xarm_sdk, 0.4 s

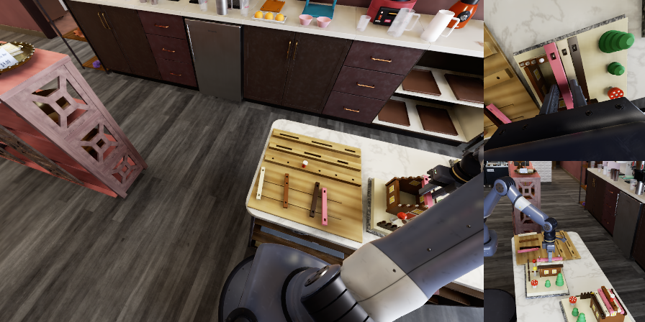R 516 -319 138, 0 0 -100, -1 -100 0, 26. Base. Camera 8 179 752, 53 21 -82, 37 -93 0
arm.set_servo_cartesian([515.6, -319.4, 137.9, -179.9, -0.1, -0.8])
arm.set_gripper_position(198)
base.move(0.0, 0.0, 0.0)

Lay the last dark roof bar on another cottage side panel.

arm.set_servo_cartesian([499.1, -271.8, 163.3, -180.0, -0.1, -0.8])
arm.set_gripper_position(242)
base.move(0.0, -0.1, 0.0)
